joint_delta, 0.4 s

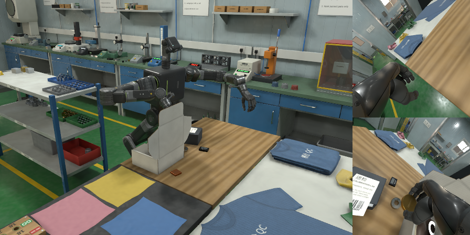R joints 111 87 -107 140 57 -62 55, 383 -292 966, 10 1 -100, 99 11 10, 44, tips 15 19 124, 22 78 125, 4 77 125, -13 72 121, -27 73 109. L joints 64 71 -58 108 72 -56 17, 510 324 943, 8 -4 -100, -94 33 -9, 30, tips 15 -24 125, 21 -69 125, 4 -69 125, -13 -70 122, -28 -72 109. Torso joints 268. Base. Camera 1434 -1524 1659, -61 70 -36, 75 66 1

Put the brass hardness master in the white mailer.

R501620503437562566325485t502527493i499482497m500491498r500500500l500500500 L500500500500499500500499t500500500i500501500m500500500r500500500l500500500 B500500500
